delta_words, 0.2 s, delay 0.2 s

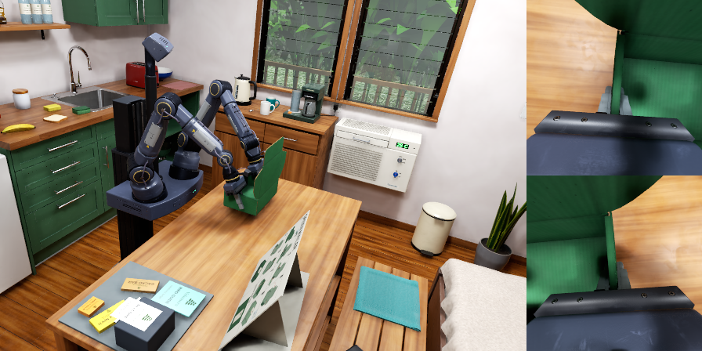R -8 836 1389, 40 90 -18, -40 0 -92, 9. L 85 842 1611, 39 91 -17, -40 0 -92, 9. Base. Camera 899, 4 44 90, 99 -10 0

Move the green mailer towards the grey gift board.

R left 1 away 1 tipaway 0 close 3 L away 1 tipaway 0 close 3 B500498500
